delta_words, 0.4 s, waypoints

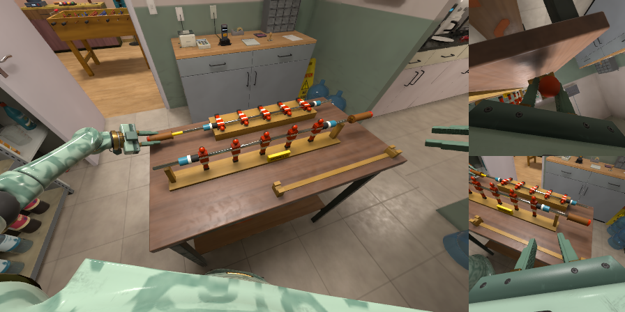R 558 299 318, -52 51 69, 65 -29 70, 42. L -338 470 489, 72 44 53, -27 -52 81, 31. Base. Head 7 50. Camera 521, 0 77 64, 100 0 0

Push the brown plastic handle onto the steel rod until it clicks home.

R right 0 L right 41 away 17 cw 1 close 19 B500500500 E501500
